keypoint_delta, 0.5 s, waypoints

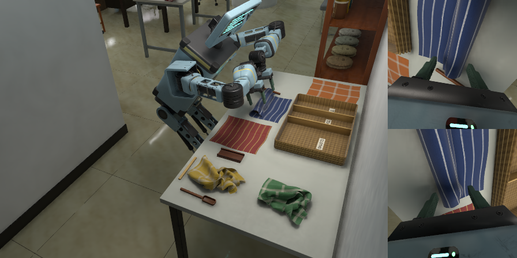R 291 962 1502, 28 95 -16, 84 -33 -44, 72. L 365 962 1636, 29 94 -15, -83 33 44, 72. Base. Camera 1825, -4 60 80, 100 7 0

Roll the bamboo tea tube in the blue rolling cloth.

R471536521570488461542445477 L466536511572486463539447480
